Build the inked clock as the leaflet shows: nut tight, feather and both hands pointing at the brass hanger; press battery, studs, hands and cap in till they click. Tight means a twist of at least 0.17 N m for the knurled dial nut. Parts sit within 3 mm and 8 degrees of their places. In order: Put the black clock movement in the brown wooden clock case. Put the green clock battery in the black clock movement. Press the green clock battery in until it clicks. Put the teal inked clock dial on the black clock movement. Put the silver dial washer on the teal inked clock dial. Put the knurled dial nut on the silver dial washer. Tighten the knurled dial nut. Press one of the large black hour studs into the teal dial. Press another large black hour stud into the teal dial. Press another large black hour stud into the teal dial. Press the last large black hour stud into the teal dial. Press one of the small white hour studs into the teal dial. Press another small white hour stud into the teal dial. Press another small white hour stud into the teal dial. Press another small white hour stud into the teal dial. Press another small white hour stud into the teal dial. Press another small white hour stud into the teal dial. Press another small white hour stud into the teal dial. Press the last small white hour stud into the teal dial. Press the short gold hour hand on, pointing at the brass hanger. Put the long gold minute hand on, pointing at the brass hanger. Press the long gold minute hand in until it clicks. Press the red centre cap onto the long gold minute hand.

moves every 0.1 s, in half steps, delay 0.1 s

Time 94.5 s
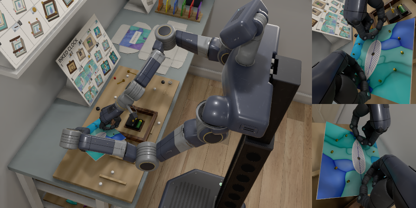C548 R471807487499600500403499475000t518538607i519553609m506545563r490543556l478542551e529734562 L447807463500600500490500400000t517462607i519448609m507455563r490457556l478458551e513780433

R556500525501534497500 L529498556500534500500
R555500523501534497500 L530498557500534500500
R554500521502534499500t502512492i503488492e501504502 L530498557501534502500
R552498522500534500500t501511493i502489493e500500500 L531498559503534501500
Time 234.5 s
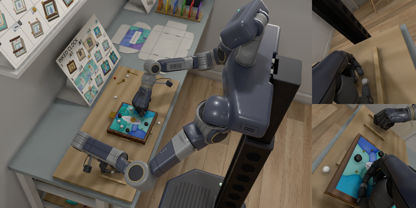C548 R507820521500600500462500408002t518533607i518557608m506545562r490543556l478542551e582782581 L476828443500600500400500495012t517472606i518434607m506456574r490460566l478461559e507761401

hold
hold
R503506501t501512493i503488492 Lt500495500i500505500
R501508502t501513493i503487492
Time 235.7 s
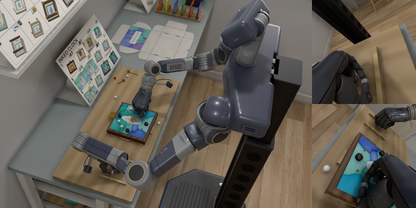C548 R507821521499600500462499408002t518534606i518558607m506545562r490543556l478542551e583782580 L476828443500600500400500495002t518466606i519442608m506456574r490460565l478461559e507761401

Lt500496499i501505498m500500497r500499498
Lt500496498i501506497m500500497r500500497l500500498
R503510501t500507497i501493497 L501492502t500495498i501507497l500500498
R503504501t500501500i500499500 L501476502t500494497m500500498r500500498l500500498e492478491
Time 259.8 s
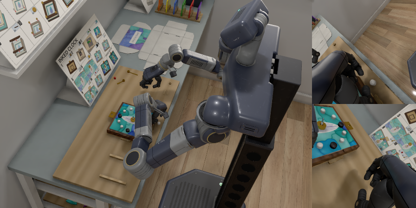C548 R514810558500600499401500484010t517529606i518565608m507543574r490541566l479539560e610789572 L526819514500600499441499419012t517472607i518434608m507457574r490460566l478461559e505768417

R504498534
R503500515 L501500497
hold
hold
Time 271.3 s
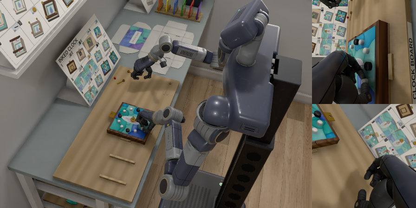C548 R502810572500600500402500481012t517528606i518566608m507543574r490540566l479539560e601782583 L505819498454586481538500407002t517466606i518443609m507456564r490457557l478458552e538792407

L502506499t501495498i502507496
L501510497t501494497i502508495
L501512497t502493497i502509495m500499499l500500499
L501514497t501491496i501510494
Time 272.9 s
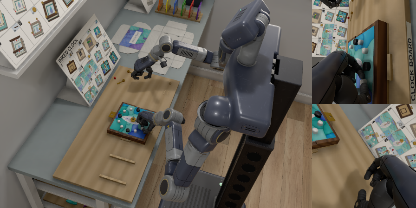C548 R503810572500600500402500481012t517528606i518566608m507543574r490540566l479539560e601782583 L505820498453586482538502407003t516466606i518443607m507455563r490456556l478458551e538791406

R492492503 L501512497t501493497i501507497
R482486510500498500500 L501504497t500500501i500501500
R465498519500494500500 L501502497t500502500i500499500
R449514528500492500500 Lt500503500i500497500
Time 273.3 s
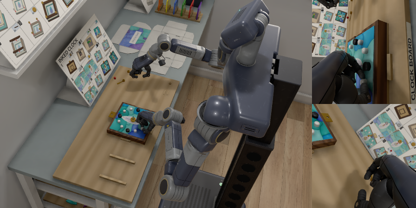C548 R500808574500600500402500480012t517528606i518566608m507543574r490540566l479539560e599781584 L505820498454587482538500407003t516467606i518442607m507455563r490456556l478458551e538791407

R437526536500492500500 L502498499t500504500i500496500
R432532539500490500500 L502492499t499505501i499495501
R437530536501492502500 L502480499t500502500i499495501m500500501r500501501l500500501
R447526529501494502500 L499468496t501500500m500501505r500502503l500502504
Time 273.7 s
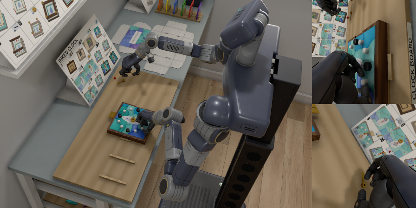C548 R485815582501600500404501473012t517528606i518566608m507543574r490540566l479539560e587776588 L505819498454587481538500407011t515472607i518438607m507455563r490456556l478458551e538792407

R465520519501496502500e463484503 L491458480503494493500m500502507r500504505l500501503
R479514512 L479456459505488487500m500502508r500500505l500501504
R492508506501498502500 L463468436509482482500t501500500m500500506r500500503l500500503
L453484421513478476500r500500502l500500503
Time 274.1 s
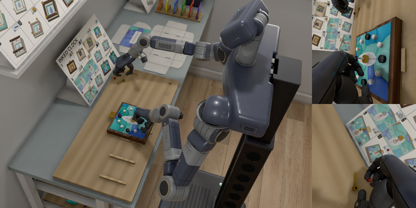C548 R478819586500600500405500470012t517528606i518566608m507543574r490540566l479539560e579772589 L502811492461590481543500410010t517471607i518435608m507457571r490459561l478459555e538791406

L448494414515476475500r500500502l501502503
L446498411515474475500m499500501r500500502l501501503
L446500411517474476500r500500502l501501502
L448500414518476477500m500500501r500500502
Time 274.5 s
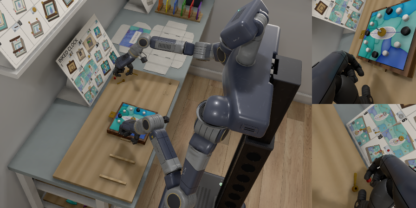C548 R478819586500600500405500470012t517528606i518566608m507543574r490540566l479539560e579772589 L490810473482597486560500420010t517471607i518435608m506456574r490459564l478461559e544787394

L455498424518478480500
L463498436515482483500r500501501
L473500451511486488500
L483500468507490493500
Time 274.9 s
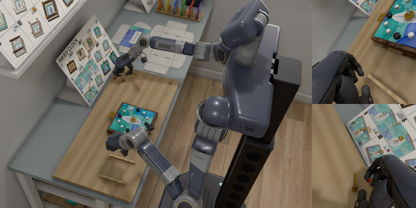C548 R478819586500600500405500470012t517528606i518566608m507543574r490540566l479539560e579772589 L481810458498600497571500430011t517471607i518435608m506456574r490460566l479461560e550784387

L491500484
hold
hold
hold
hold
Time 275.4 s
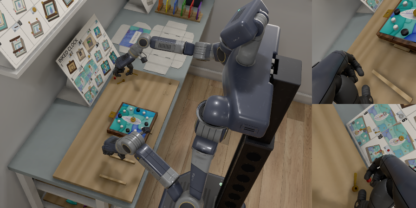C548 R478819586500600500405500470012t517528606i518566608m507543574r490540566l479539560e579772589 L480810455500600500574500432011t517471607i518435608m506456574r490460566l479461560e551784386

hold
L504500502
hold
hold
hold
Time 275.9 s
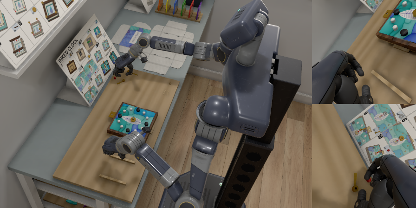C548 R478819586500600500405500470012t517528606i518566608m507543574r490540566l479539560e579772589 L480810455500600500574500432011t517471607i518435608m506456574r490460566l479461560e551784386

R502512499
R503524501
R503530501
R501528502
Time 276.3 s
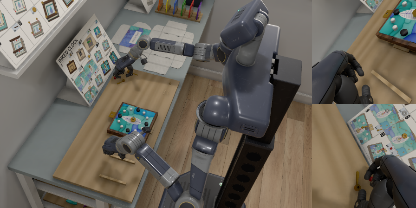C548 R478823586500600500405500470012t517528606i518566608m507543574r490540566l479539560e579773588 L480810455500600500573500432011t517471607i518435608m506456574r490460566l479461560e551784386

R502524499
R502520499
R502510499
hold
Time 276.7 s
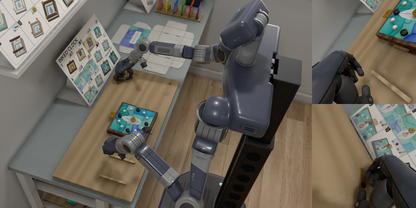C548 R478828586500600500405500470012t517528606i518566608m507543574r490540566l479539560e578775586 L480810455500600500573500432011t517471607i518435608m506456574r490460566l479461560e551784386

hold
Rt500505500i500495500
hold
Ri500495500
Ri500495500
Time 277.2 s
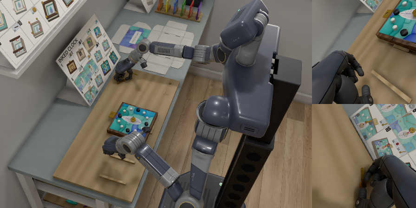C548 R478828586500600500405500470006t517532606i518562608m507543574r490540566l479539560e579775586 L480810455500600500573500432011t517471607i518435608m506456574r490460566l479461560e551784386

Rt500501500i500495500
Rt501502500i501495500
Rt501503500i501495500
Rt501503498i501496497m500500499r500500499l500500499
Rt500502498m500500498r500500498l500500498
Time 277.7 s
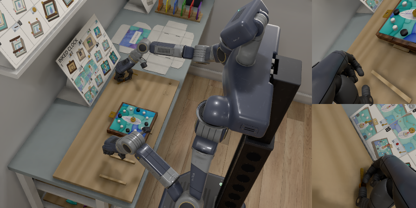C548 R478828586500600500405500470002t518533607i519557609m507543574r490540566l479539560e578775586 L480810455500600500573500432011t517471607i518435608m506456574r490460566l479461560e551784386

Rt500505498i501495497m500500497r500500497
R502500499l501501498
Rt500505498i501494498m500500498r500501498l501501498
Rt500506498i501493497m500500498r500501498
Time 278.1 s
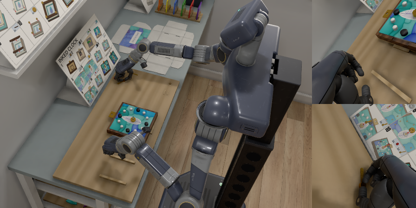C548 R478828586500600500405500470001t518534606i519557608m507543571r490540563l479539557e578775586 L480810455500600500573500432011t517471607i518435608m506456574r490460566l479461560e551784386

hold
Rt500507497i501492496m500501498r500500498l500500498
R502490499t500508496i501492495m500501498
R502474499
R502454499t501509495i502490494m500500498r500501499l500501499
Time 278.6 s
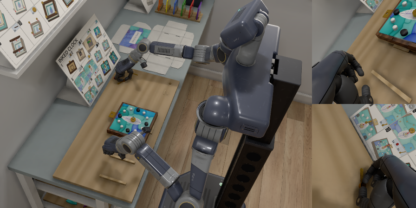C548 R478828586500600500405500470002t517534607i518557609m507544568r490541560l479540555e578775586 L480810455500600500573500432011t517471607i518435608m506456574r490460566l479461560e551784386

R502438496e501478519
R506434484500506500500t501510495i502489494r499501498l500501499e504478519
R511438463500514500500t501511494i502489493m500500499l500500499
R516452438500522500500
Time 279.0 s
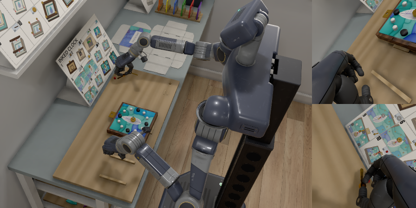C548 R478816585500600500404500472002t517534606i518557609m507544566r490542559l479541554e579772589 L480810455500600500573500432011t517471607i518435608m506456574r490460566l479461560e551784386

R521474415500530500500t501512493i503488492m500500498r500500499l500500499
R524490401500534500500
R523498396499538498500t501513493i503486491m500501498r500501499l500501499
R523500396499538498500e482530464
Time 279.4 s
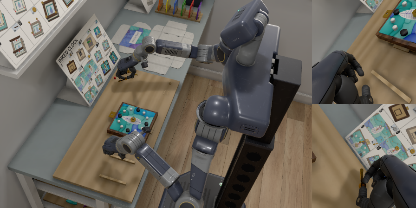C548 R482809567500600500400500492002t518534606i518557609m507544564r490542558l478541552e583776586 L480810455500600500573500432011t517471607i518435608m506456574r490460566l479461560e551784386

R523498396500538500500e474528462
R524498398500540500500e463526457
R524498398500540500500e453522453
R524498398500538500500e444514447
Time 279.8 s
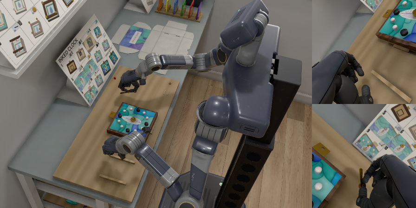C548 R487809544500600500402500522002t517534606i519557609m507545563r490543557l478542552e577783577 L480810455500600500574500432011t517471607i518435608m506456574r490460566l479461560e551784386

R526500397500538500500e436508442
R523500404500536500500
R520500413500532500500
R517502433499526498500
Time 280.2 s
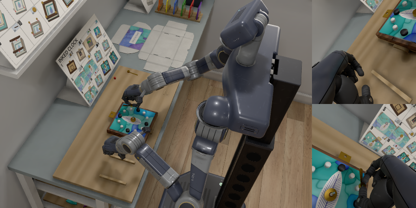C548 R493809522500600500413500549002t517534606i519557609m507545563r490543557l478542552e565786565 L480810455500600500573500432011t517471607i518435608m506456574r490460566l479461560e551784386

R513504455499516498500
R507504475500508500500
hold
hold
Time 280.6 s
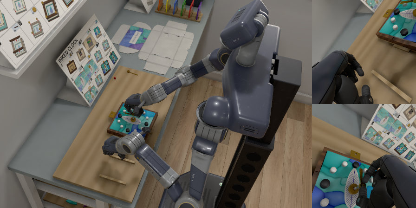C548 R495810511500600500420500561002t517534606i519557609m507545563r490543557l478542552e558786556 L480810455500600500573500432011t517471607i518435608m506456574r490460566l479461560e551784386

hold
R503498501500500500500
hold
hold
hold
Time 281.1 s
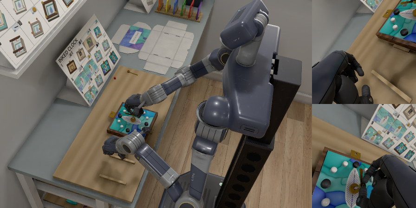C548 R495809511500600500421500561002t517534606i519557609m507545563r490543557l478542552e557786556 L480810455500600500573500432011t517471607i518435608m506456574r490460566l479461560e551784386

hold
R502500503
hold
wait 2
R503502501500510500500
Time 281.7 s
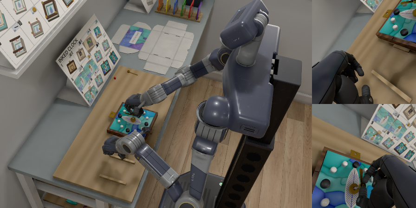C548 R495810511500600500421500561002t517534606i519557609m507545563r490543557l478542552e558786556 L480810455500600500573500432011t517471607i518435608m506456574r490460566l479461560e551784386

R503504501500518500500
R503506501500516500500
R503508501500512500500
R503512501
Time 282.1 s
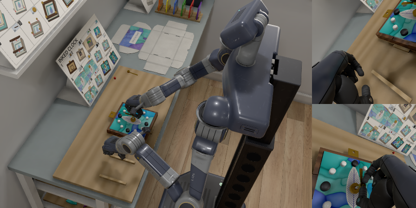C548 R495811511500600500427500569002t517534606i519557609m507545563r490543557l478542552e557786554 L480810455500600500573500432011t517471607i518435608m506456574r490460566l479461560e551784386

R503514501
R501516502e503500505
R501516502
R503514501
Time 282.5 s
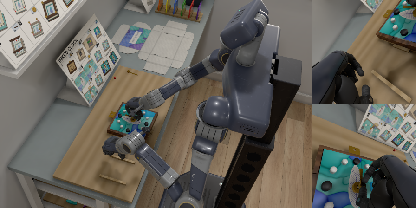C548 R495814511500600500429500570002t517534606i519557609m507545563r490543557l478542552e557786553 L480810455500600500573500432011t517471607i518435608m506456574r490460566l479461560e551784386

R503514501
hold
R503502501
hold
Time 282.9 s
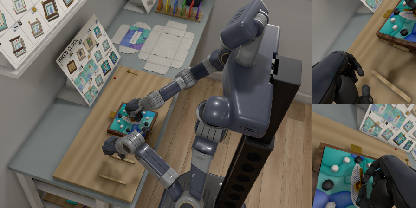C548 R495817511500600500429500570002t517534606i519557609m507545563r490543557l478542552e558787553 L480810455500600500573500432011t517471607i518435608m506456574r490460566l479461560e551784386

hold
Rt502510495i502489493r500500499l500500499
Rt500504499i500496498l500500499
Rt500499500i500501500r500500501l500500501
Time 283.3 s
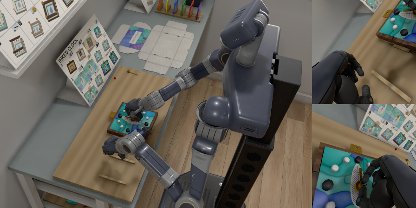C548 R495817511500600500429500570002t518534606i521557609m507545563r490543556l478542551e559787553 L480810455500600500573500432011t517471607i518435608m506456574r490460566l479461560e551784386

Rt500497500i499502500r500500501l500500501
Rt500496500i499504500
Rt500495500i499505500 L503498501
Rt500498500i499506499m500499505r500498503l501498503
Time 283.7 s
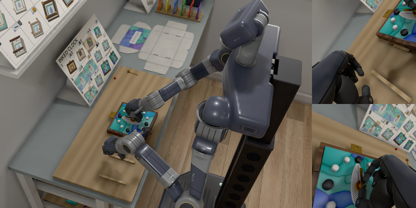C548 R495817511501600500429500570007t518530606i519560609m507545563r490543557l477542552e559787553 L480810455500600500573500432011t517471607i518435608m506456574r490460566l479461560e551784386

Ri499504499m500500506r500499504l501499503
Rt500501500m500500506r500500504l501498505
Ri499500500m499500505r500500504
Rm499499504r500500502l501499503
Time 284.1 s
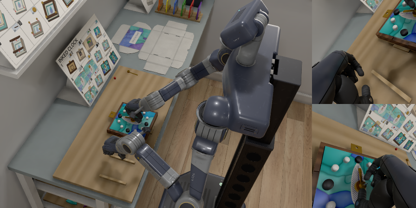C548 R495817511501600500429500570010t517529606i518565608m507545570r490542562l478540557e559787553 L480810455500600500573500432011t517471607i518435608m506456574r490460566l479461560e551784386

R503490501m500499503r500500502
R503484501r500500502l500500502
Rm500500501l500500501
R503496501m500500501r500499501
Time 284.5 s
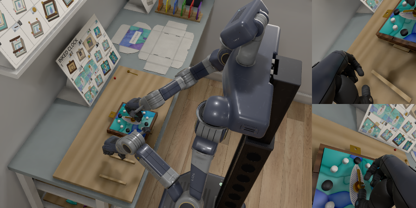C548 R495815511500600500429500570009t517529606i517565608m506543573r490541565l478539559e558787553 L480810455500600500573500432011t517471607i518435608m506456574r490460566l479461560e551784386

Rr500499501
hold
Rt500504500i501496500
Rt500505500i501495500
Ri501495500
Ri500496500
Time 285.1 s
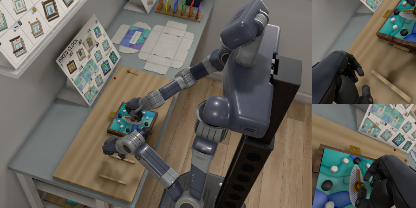C548 R495815511500600500429500570005t517533606i518562608m506543574r490540566l478539559e558787553 L480810455500600500573500432011t517471607i518435608m506456574r490460566l479461560e551784386

Rt500501500
Rt500501500
Rt500499499i500498499
Rt500503498i501495497m500500498r500500498l501500498
Rt500500499i500499499m499500500r500499500l501500500
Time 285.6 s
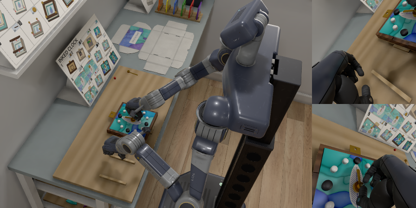C548 R495815511500600500429500570000t517535606i518557608m506543574r490540566l478539559e558787553 L480810455500600500573500432011t517471607i518435608m506456574r490460566l479461560e551784386

R501502502t501503499i501497499m500500499r500500499l500500499
R501504502t500500502i499503502m500500501r500500501l500500501
R503506501m500500501
R503506501
